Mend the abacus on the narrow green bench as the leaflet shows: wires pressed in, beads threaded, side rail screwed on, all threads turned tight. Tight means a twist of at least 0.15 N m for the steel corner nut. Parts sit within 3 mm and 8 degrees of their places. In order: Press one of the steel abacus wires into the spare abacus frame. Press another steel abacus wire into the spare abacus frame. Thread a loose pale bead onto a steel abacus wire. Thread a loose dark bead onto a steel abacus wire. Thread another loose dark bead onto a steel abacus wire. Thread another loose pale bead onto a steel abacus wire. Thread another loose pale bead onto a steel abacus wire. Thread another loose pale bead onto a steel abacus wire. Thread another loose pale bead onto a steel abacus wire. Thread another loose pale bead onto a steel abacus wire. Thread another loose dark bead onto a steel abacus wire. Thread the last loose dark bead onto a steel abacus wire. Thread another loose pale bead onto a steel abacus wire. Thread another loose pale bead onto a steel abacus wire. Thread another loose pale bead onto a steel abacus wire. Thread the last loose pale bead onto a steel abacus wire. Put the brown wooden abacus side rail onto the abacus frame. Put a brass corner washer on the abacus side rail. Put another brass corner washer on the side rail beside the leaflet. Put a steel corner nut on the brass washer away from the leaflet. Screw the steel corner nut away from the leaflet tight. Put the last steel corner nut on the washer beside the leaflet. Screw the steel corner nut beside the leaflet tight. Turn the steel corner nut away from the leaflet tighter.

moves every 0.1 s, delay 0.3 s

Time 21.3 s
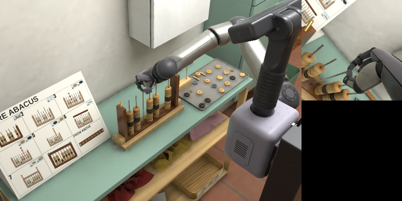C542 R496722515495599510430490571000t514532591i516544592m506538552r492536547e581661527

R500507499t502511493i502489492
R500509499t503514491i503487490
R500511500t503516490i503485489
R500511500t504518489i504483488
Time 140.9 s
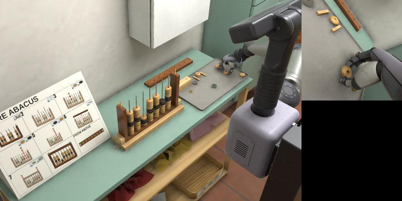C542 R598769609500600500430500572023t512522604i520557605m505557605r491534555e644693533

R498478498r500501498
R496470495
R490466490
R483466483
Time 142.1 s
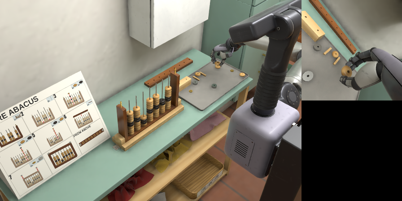C542 R579742592500600501431499572022t513522604i520556605m506557605r492535550e653692528

R460466462e485481508
R460465463e480476509
R461465463e479473508
R461465463e476471507
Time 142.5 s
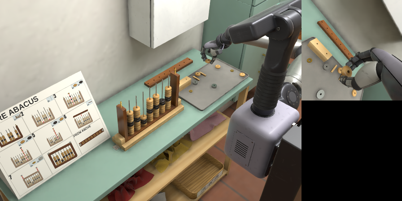C542 R565730579500600501431499572022t513522604i520556605m506557605r492535550e649687530

R461465462e473467505
R461465462e470467504
R460467461e467467502
R459471461e464468500
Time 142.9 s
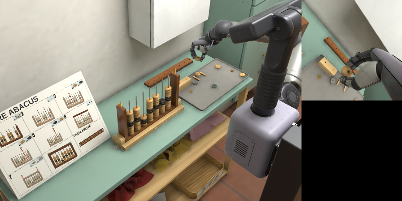C542 R551717566500600501430500572022t513522604i519556605m506557605r492535550e641677532

R457480460e461470499
R456490459e458473498
R456503458e456478497
R458514460e455484497
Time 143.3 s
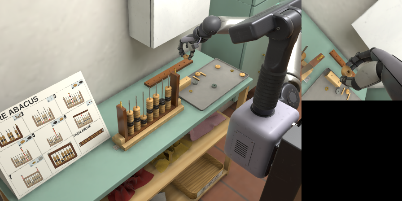C542 R536707552500600501431500572022t513522604i519556605m506557605r492535550e628665533

R464520465
R470521471
R479517480
R487512486
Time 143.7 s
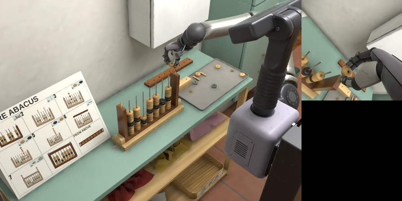C542 R520711537500600500430500572022t513522604i519556605m506557605r492535550e612658532

R494506493
hold
hold
hold
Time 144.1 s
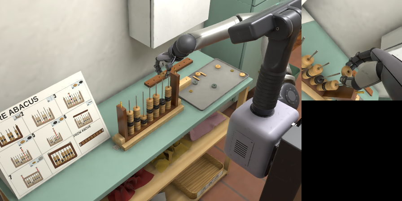C542 R515715533500600500430500572022t513522604i519556605m506557605r492535550e605657531

R500502498
R500505497
R500507497
R500508498
R500508499
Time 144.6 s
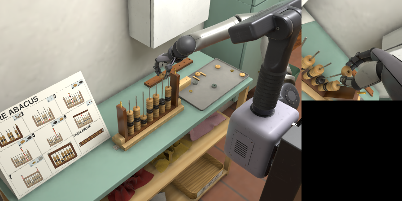C542 R515716533500600500430500572022t513522604i519556605m506557605r492535550e605657531

R500508499
R500508499
R499509499t499505499i500498500
R499510499
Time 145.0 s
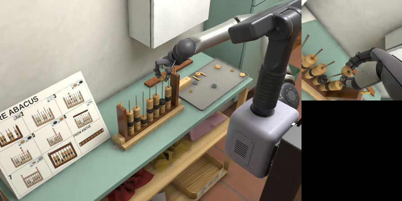C542 R515719533500600500430500572022t513522604i519556605m506557605r492535550e604658531

R500511499t499504499
R500508499t501501500i500499500m500499500
R500504499t501499500i500501500m500501500
R500497498t501498500i500502500m500502500e500502501
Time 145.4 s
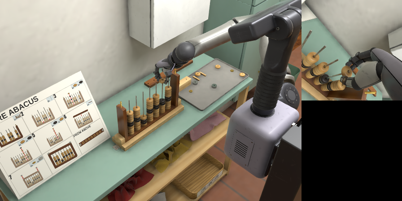C542 R515723533500600500430500572022t512522604i520556605m506557605r492535550e603659532

R500490498t500497500i500504500m500504500e502500500
R501480500t500495500i500505500m500505500e505497498
R502474502r500500502e509494497
R507475507i500503500r500499504
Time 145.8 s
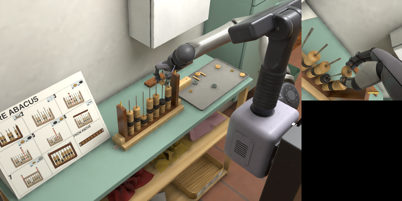C542 R515723532500600500430500572026t512520604i520558605m506559605r492535550e603659532

R514481513m500501500r500499504
R523490522i500501500m500501500r500499503
R531496530t500499500i500501500r500500502
R537501537e542519507
